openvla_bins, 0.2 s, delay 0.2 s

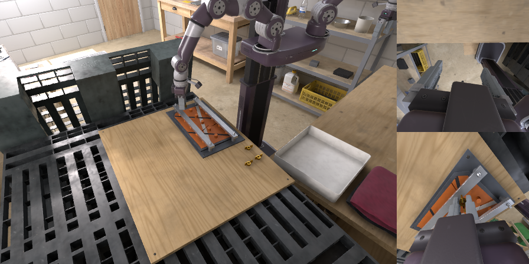R -79 -132 1201, 2 77 64, 14 -64 76, 17. L 1028 -558 1342, 2 76 65, -87 34 -37, 94. Base. Camera 1672, -1 -76 -65

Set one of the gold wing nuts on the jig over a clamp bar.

119 122 136 128 132 131 0 128 128 128 128 128 128 255 128 128 128
